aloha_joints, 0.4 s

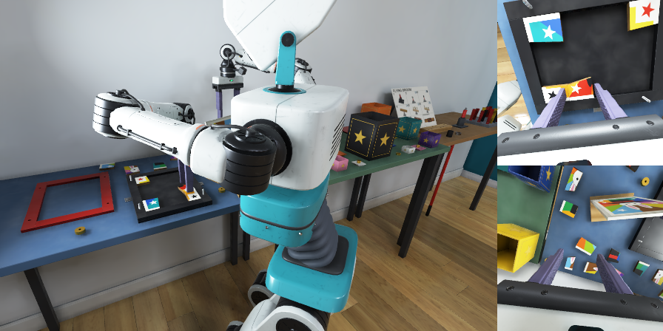R joints 124 64 -108 91 -75 103 -129, 450 -400 1029, 0 0 -100, 43 90 0, 74. L joints 98 2 -104 85 -81 78 136, 426 -54 856, 0 0 -100, 82 -57 0, 64. Torso joints 313. Base. Camera -131 618 1323, 38 -82 -42, -90 -43 3
[1.710, 0.036, -1.808, 1.481, -1.413, 1.353, 2.370, 0.50, 2.159, 1.120, -1.880, 1.587, -1.313, 1.791, -2.243, 0.58, 0.313, 0.000, 0.000, 0.000]

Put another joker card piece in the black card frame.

[1.836, 0.157, -1.749, 1.739, -1.336, 1.396, 2.498, 0.50, 2.159, 1.121, -1.880, 1.588, -1.313, 1.790, -2.243, 0.58, 0.314, 0.000, 0.000, 0.000]
